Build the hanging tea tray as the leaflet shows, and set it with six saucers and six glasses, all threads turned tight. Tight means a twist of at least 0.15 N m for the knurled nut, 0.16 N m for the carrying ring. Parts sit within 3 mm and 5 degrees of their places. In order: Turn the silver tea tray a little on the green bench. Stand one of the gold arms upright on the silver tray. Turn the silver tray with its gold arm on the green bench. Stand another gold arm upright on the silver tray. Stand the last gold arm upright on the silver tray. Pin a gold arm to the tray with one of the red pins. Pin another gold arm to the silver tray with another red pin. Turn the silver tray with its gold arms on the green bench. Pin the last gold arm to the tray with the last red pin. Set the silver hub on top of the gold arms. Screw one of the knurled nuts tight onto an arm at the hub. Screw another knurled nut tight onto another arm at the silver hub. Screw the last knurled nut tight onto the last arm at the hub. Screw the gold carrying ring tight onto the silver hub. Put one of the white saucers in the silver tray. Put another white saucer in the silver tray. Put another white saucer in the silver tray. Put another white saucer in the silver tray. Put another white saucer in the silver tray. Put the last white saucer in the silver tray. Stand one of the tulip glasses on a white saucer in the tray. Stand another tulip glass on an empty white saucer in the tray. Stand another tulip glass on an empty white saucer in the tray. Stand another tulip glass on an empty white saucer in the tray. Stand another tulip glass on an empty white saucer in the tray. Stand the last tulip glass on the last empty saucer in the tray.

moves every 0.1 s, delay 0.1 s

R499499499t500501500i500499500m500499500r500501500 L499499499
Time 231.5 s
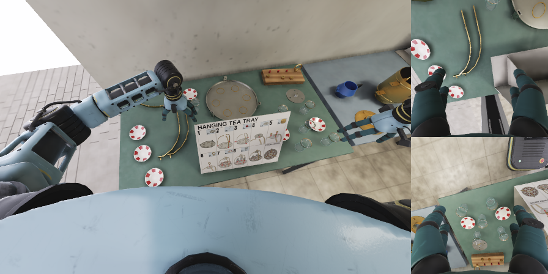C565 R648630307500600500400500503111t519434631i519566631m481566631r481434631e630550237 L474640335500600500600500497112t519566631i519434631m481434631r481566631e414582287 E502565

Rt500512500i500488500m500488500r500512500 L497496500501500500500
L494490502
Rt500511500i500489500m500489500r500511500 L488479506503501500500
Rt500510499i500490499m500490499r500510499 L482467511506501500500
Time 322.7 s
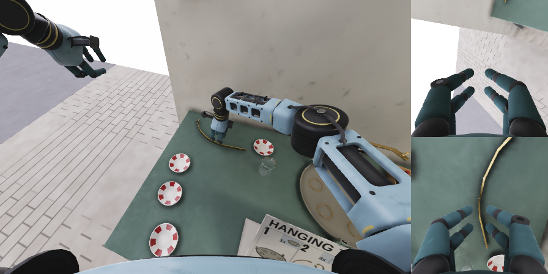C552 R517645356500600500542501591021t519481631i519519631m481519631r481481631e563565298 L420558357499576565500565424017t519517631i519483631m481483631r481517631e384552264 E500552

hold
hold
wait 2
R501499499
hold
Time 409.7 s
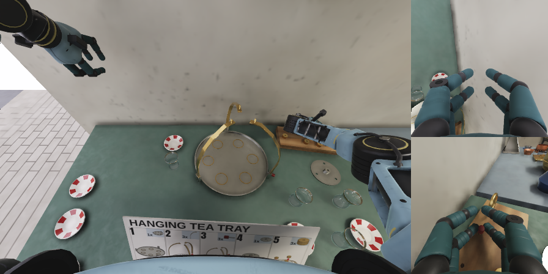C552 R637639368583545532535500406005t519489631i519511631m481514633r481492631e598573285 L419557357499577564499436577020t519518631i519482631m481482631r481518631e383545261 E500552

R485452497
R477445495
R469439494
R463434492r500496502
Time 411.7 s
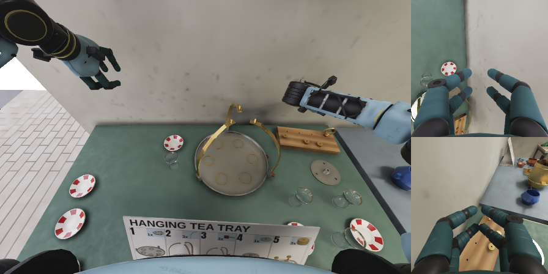C552 R620602365583545531535500406005t519489631i519511631m481506631r481493631e608554282 L435562346502581558496442581026t519521631i519479631m481479631r481521631e384545262 E500552

L562518453490499496500e514494521
L562519452490499497500
L562519452490499497500
L562520452490499497500
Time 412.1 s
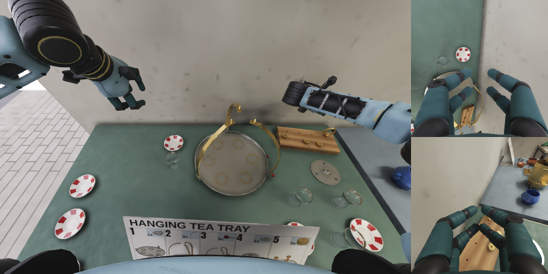C552 R620602365583545531535500406005t519489631i519511631m481506631r481493631e608554282 L455568331505586550493450586026t519521631i519479631m481479631r481521631e387544268 E500552

L562521453489499497500
L562522453489499497500
L562524454489499498500e544496537
L561525454490499498500e549496535
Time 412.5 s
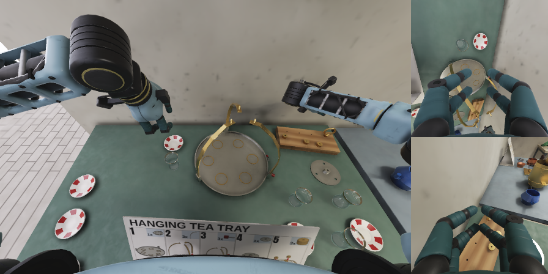C552 R620602365583545531535500406005t519489631i519511631m481506631r481493631e608554282 L475575316506591540490460591026t519521631i519479631m481479631r481521631e397543279 E500552

L561526455490498498500
L561527455490498499500
L561530457489498499500
L561533459489498499500
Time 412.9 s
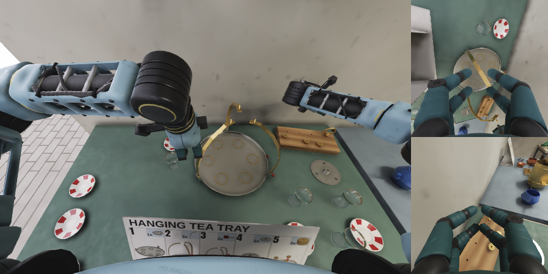C552 R620602365583545531535500406005t519489631i519511631m481506631r481493631e608554282 L495584302506595531488470595026t519521631i519479631m481479631r481521631e413541291 E500552

L561536462489498499500
L560539464490497500500
L558544469490497500500
L557548474490497501500
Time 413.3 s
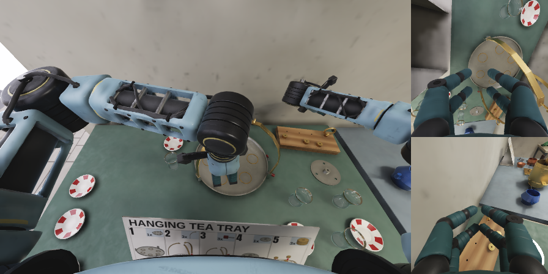C552 R620602365583545531535500406005t519489631i519511631m481506631r481493631e607554282 L515596291505598519485482597026t519521631i519479631m481479631r481521631e435545298 E500552

L553554482490497501500
L549558490491497501500
L541562500492497501500
L533564509493497501500e534532489
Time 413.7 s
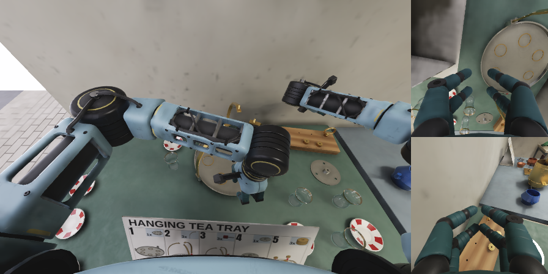C552 R620602365583545531535500406005t519489631i519511631m481506631r481493631e607554282 L530611286502600509482491598026t519521631i519479631m481479631r481521631e454554298 E500552

L524563516494497501500e525529489
L515560519496498500500
L508551517498498500500
L503542513499499499500
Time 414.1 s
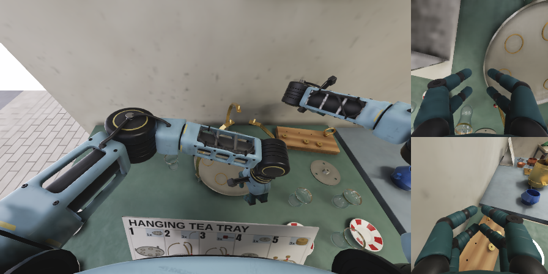C552 R620602365583545531535500406005t519489631i519511631m481506631r481493631e607554282 L539634290499600500478499598026t519521631i519479631m481479631r481521631e464564294 E500552

L501531507
L500522503
hold
L499506500
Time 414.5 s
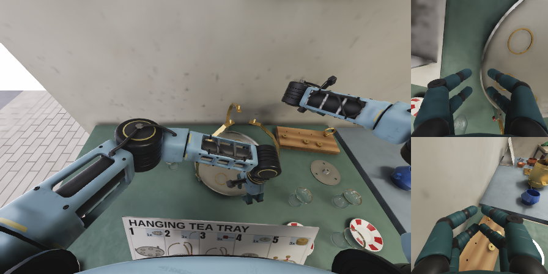C552 R620602365583545531535500406005t519489631i519511631m481506631r481493631e607554282 L540644293500600499478500598026t519521631i519479631m481479631r481521631e466570292 E500552

hold
hold
hold
L499499499
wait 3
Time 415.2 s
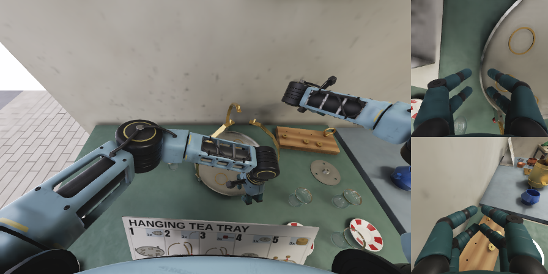C552 R620602365583545531535500406005t519489631i519511631m481506631r481493631e607554282 L540645293500600500478500598026t519521631i519479631m481479631r481521631e466571292 E500552

hold
hold
hold
L498499499
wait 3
L499502500
L499505500
L499510500
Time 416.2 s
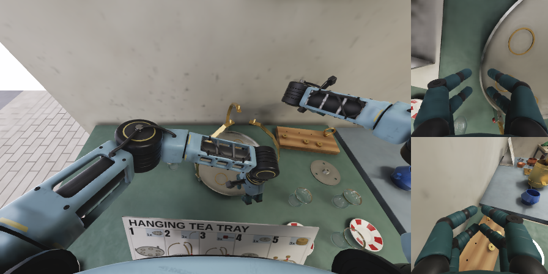C552 R620602365583545531535500406005t519489631i519511631m481506631r481493631e607554282 L540645293500600500478500598026t519521631i519479631m481479631r481521631e465571292 E500552

L498513500
L498516499
L498517499
L499517499
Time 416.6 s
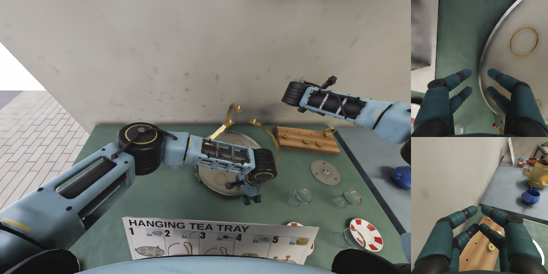C552 R620602365583545531535500406005t519489631i519511631m481506631r481493631e607554282 L540649293500600500478500598026t519521631i519479631m481479631r481521631e466573291 E500552

L499514499
L499510499
L499507499
hold
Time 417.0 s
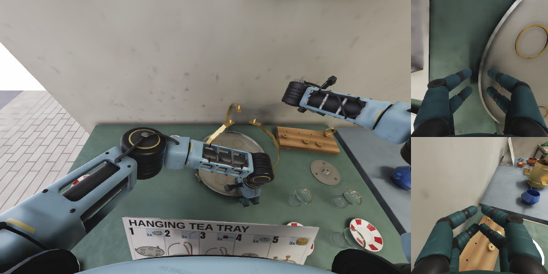C552 R620602365583545531535500406005t519489631i519511631m481506631r481493631e607554282 L540653293500600500478500598026t519521631i519479631m481479631r481521631e467575290 E500552

hold
hold
hold
Lt500496500i500505500m500504500r500495500
hold
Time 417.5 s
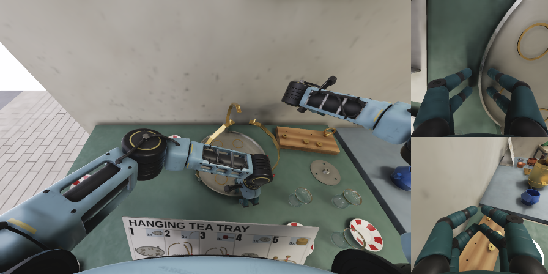C552 R620602365583545531535500406005t519489631i519511631m481506631r481493631e607554282 L540655293500600500478500598026t519521631i519479631m481479631r481521631e467576290 E500552

Lt500496500i500505500m500504500r500495500
Lt500496500i500505500m500504500r500495500
Lt500496500i500505500m500504500r500495500
Lt500496500i500505500m500504500r500495500
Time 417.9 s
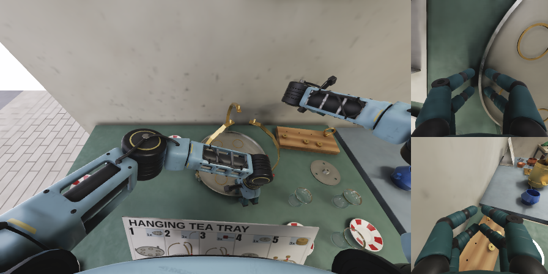C552 R620602365583545531535500406005t519489631i519511631m481506631r481493631e607554282 L540655293500600500478500598015t519516631i519485631m481484631r481515631e467576290 E500552

Lt500496500i500505500m500504500r500495500
Lt500496500i500505500m500504500r500495500
Lt500496500i500505500m500504500r500495500
Lt500495500i500505500m500504500r500499500
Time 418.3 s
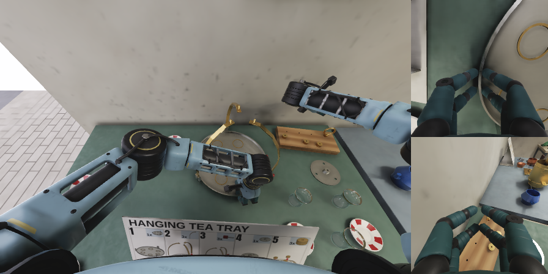C552 R620602365583545531535500406005t519489631i519511631m481506631r481493631e607554282 L540655293500600500478500598004t519511631i519491631m481488631r481511631e467576290 E500552

Lt500495500i500505500m500504500
Lt500501500i500501499m500504500r500501499
Lt500498499i500503499m500501500r500498499
Lt500489494i500517491m500514493r500482492
Lt500478488i500530481m500526483r500469482
Lt500473483i500537471m500534474r500462473
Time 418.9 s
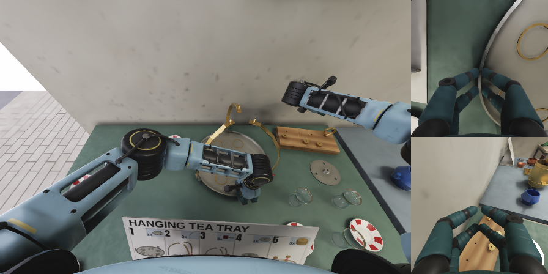C552 R620602365583545531535500406005t519489631i519511631m481506631r481493631e607554282 L540655293500600500478500598000t519509631i519493631m481493631r481510631e467576290 E500552

R499499498 Lr500464473
Lt500475485
Lr500465474
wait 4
L500498499
L500497499
L500496499
L499495499
L498494498
L495494498500502500500
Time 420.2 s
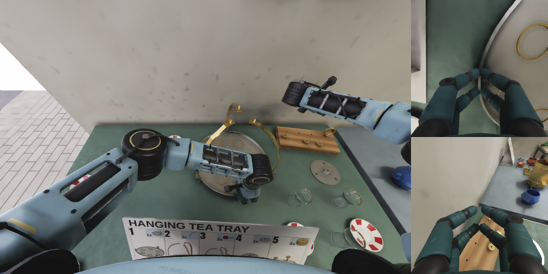C552 R620602365583545531535500406005t519489631i519511631m481506631r481493631e607554282 L540655293500600500478500597000t519507630i519494631m481494630r481508630e467576290 E500552

L492494497500503500500
L487495497500505500500
L482495496500507500500e486493508
L477494496500509500500
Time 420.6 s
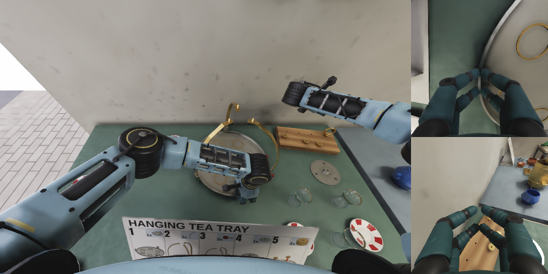C552 R620602365583545531535500406005t519489631i519511631m481506631r481493631e607554282 L538654293500600500480500598000t519507630i519494631m481494630r481508630e464575291 E500552

L472495496500510501500
L469496496501511501500
L470497496501511501500
L473498496500510500500
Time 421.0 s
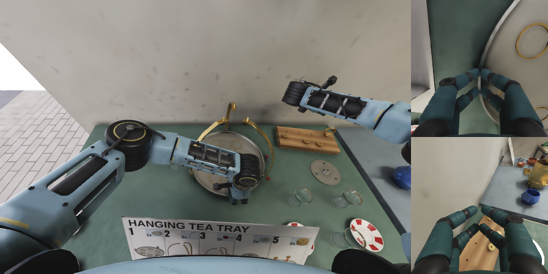C552 R620602365583545531535500406005t519489631i519511631m481506631r481493631e607554282 L530653292500600500490500600000t519507630i519494631m481494630r481508631e457573294 E500552

L479499497500508500500
L483500498500506500500
L489500499500504501500
L493500499500503501500
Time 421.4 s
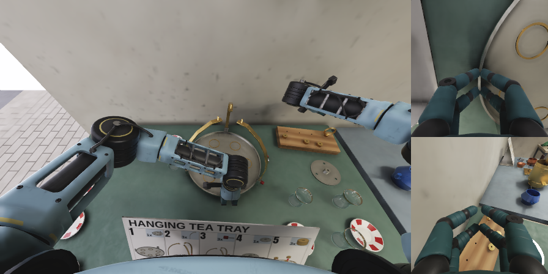C552 R620602365583545531535500406005t519489631i519511631m481506631r481493631e607554282 L522653291500600500500500600000t519507630i519494631m481494630r481508631e450572295 E500552

L497500499
L498500499
L499500499
hold
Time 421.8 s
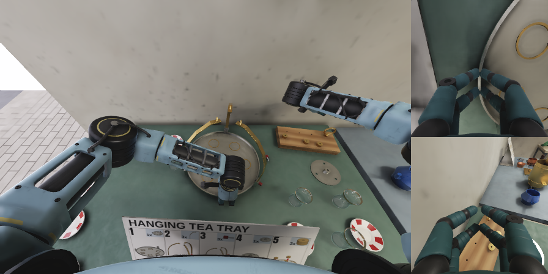C552 R620602365583545531535500406005t519489631i519511631m481506631r481493631e607554282 L521654291500600500502500600000t519507630i519494631m481494630r481508631e449572295 E500552

L499499499
hold
hold
L499498499500501500500
hold
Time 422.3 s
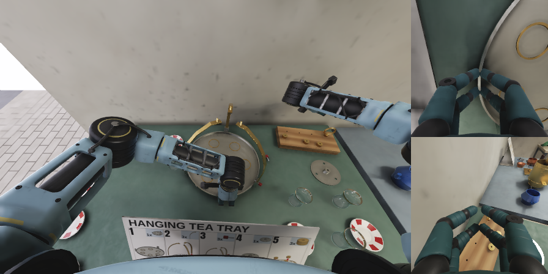C552 R620602365583545531535500406005t519489631i519511631m481506631r481493631e607554282 L521654291500600500502500600000t519507630i519494631m481494630r481508631e449572295 E500552

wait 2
R498499498503502502500t500493500i500507499m500512500r500489500 Lt500477486i500537470r500464473
R497499497506505504500
R494498495512511508500i500507500
R492497494518517512500
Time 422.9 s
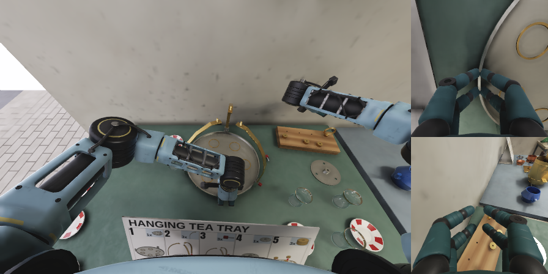C552 R620602365583546531534503406014t519484631i519515631m481513631r481486631e607554282 L521654291500600500502500600000t519507630i519494631m481494630r481508631e449572295 E500552

R489496493524523516500
R488494492527527518500
R486493491529530518500
R486490490530532518500
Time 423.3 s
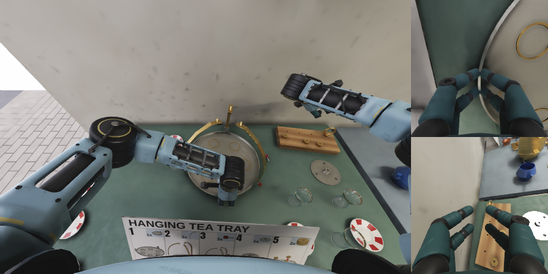C552 R617601363581553524510529405019t519482631i519518631m481518631r481482631e606555282 L521654291500600500502500600000t519507630i519494631m481494630r481508631e449572295 E500552

R484488490530534517500
R483487490529535516500
R483486491528536514500
R483485490527537513500
